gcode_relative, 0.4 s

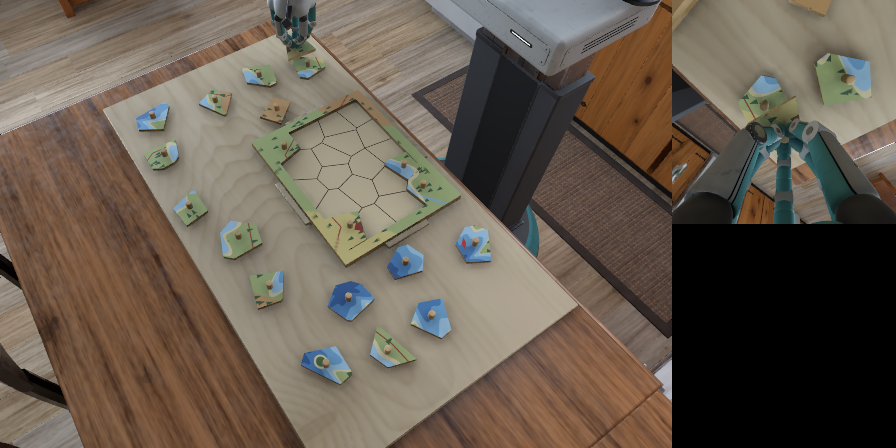R 410 -302 77, 0 0 -100, 1 -100 0, 7, tips 0 -10 148, 10 -3 147, 7 10 147, -7 10 148, -11 -3 147. Base. Camera 893 624 907, -28 -45 -85, -83 55 -1

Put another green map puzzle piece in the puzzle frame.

G91 G1 X25.2 Y103.5 Z11.8 A-0.2 B0.0 C0.5 S0.0
